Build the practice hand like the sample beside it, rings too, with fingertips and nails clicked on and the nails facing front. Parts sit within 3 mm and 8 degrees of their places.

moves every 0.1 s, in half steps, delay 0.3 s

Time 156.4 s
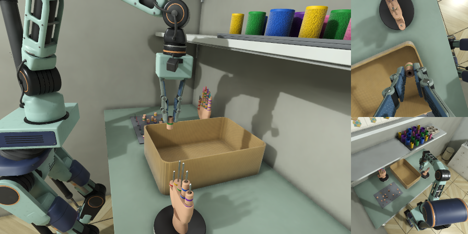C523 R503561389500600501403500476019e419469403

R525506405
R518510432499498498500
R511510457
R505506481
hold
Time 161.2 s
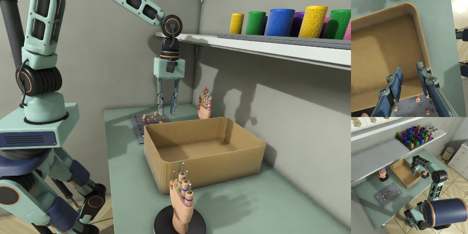C523 R496570429500600500406500466032e416465416

R476546618
R478550616
R484552616
R487556614e554530537
R491560613
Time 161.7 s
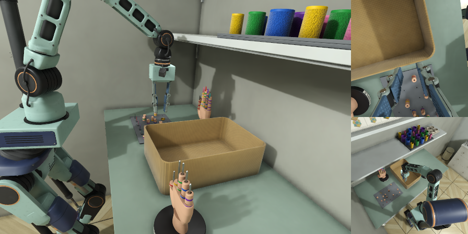C523 R489582462499600500406499466032e422467425

R494562610501500498500
R498566611
R500568610
R502568602
R505560586
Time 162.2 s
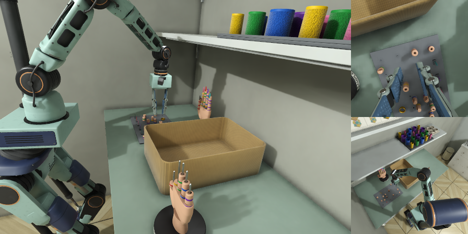C523 R486598493499600499406499466032e438478440

R505548561
R503534536
R502516515
R501504504
hold
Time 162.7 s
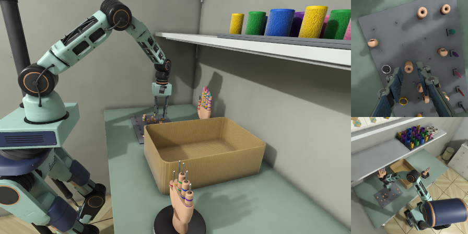C523 R486613514499600499406499466032e447492455

hold
R502516499
R502530499
R501534498500498500500
R501530498
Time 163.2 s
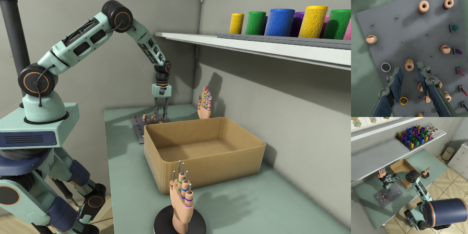C523 R486615514500600500406500466032e447493456

R500518500
hold
hold
hold
R500500500500500500468
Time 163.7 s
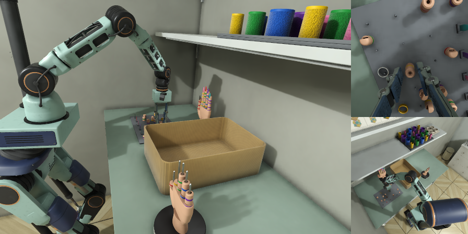C523 R487622514500600500406500466032e449496457

hold
hold
hold
hold
hold
hold
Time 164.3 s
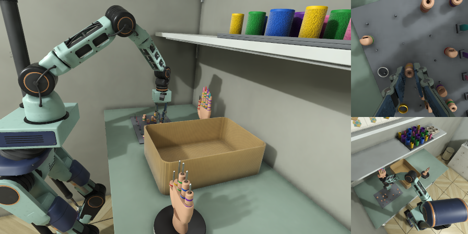C523 R487621514500600500406500466020e449496457

hold
R500480500
R499458498
R486434490
R475416483
R467396475
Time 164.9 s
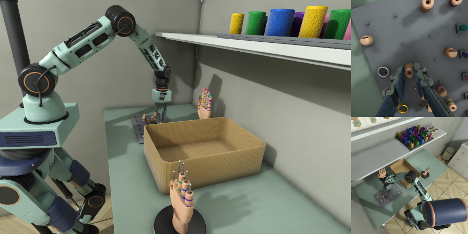C523 R487619514500600500406500465019e447493456

R464388470
R468384465
R471384461
R478384459
R483384454
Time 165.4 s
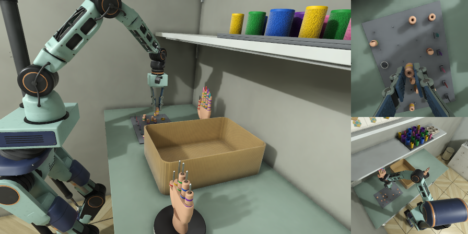C523 R479592508501600501406501465019e432475445

R491384448499502502500
R498386446
R505390439
R513394433
R523400427
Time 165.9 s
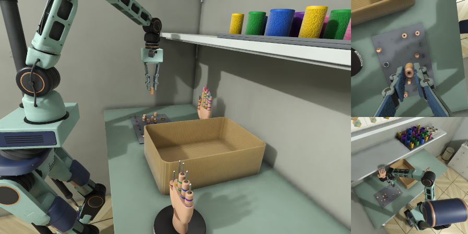C523 R474561495501600501406501466019e413463435

R531406419
R538420411498500501500
R545430404
R551446400
R554462394
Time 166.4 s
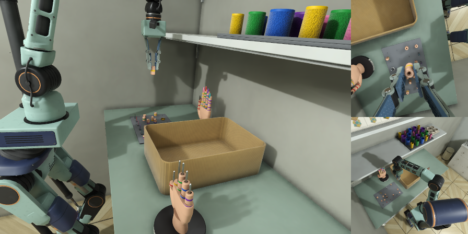C523 R480533476500600501406501466019e404460430

R555476390
R554486386
R551502383
R547512384
R544522387
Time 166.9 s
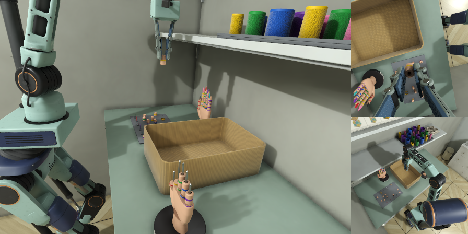C523 R493522450500600500406500466019e409462425

R540532386
R534542385
R530546386e529520454
R523552388
R518558391
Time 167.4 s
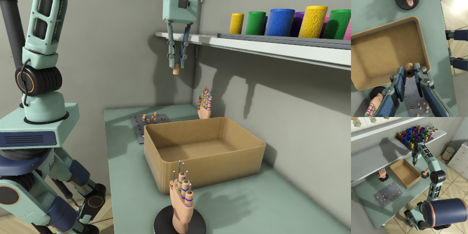C523 R505526418500600500406500466019e418466417

R513564394
R509568395
R502570397500500500500
R498574404
R495576416
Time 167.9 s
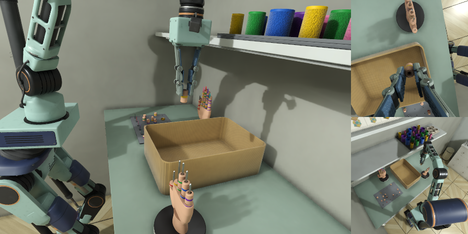C523 R512543385500600500406500466019e426473402

R491574430498500499500
R491558454
R495540478
R498522493
hold
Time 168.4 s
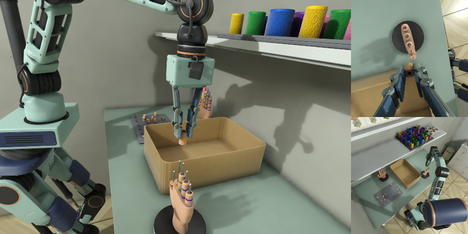C523 R511563361500600500406500466019e430479392

hold
hold
hold
hold
R498508499501500498500
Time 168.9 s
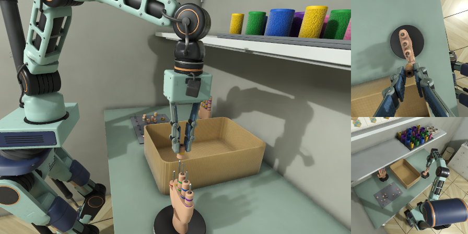C523 R510567360500600500406500466019e430480391

R496518499502500494500
R498522499
R499526502
R501538502
R500550500
R500556500
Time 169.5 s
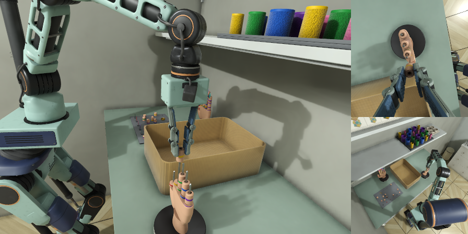C523 R510570359503600500406503466019e429479391

R500554500
R500544500
R500530500
R500514500
hold
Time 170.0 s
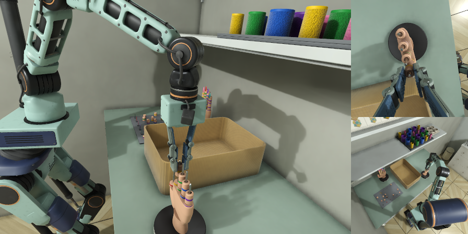C523 R510583360502600501406502466019e431482389

hold
R500500500500500500513
hold
hold
hold
